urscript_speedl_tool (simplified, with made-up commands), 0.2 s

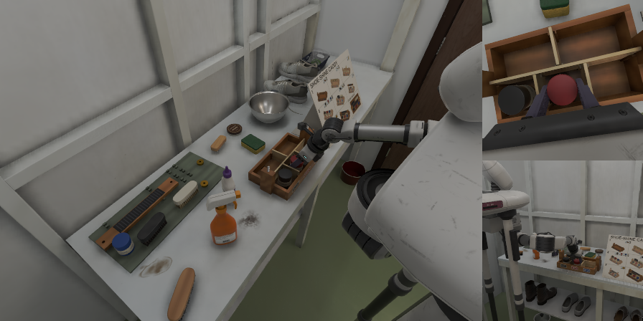R 200 737 737, -36 89 28, 60 0 80, 50. Base. Camera 795, -2 70 71, 100 3 0

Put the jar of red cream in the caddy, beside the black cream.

speedl(in_tool([-0.002, 0.000, 0.006, 0.00, 0.00, 0.00]), a=5)
rq_move(104)
set_base([0.000, 0.000, 0.00])
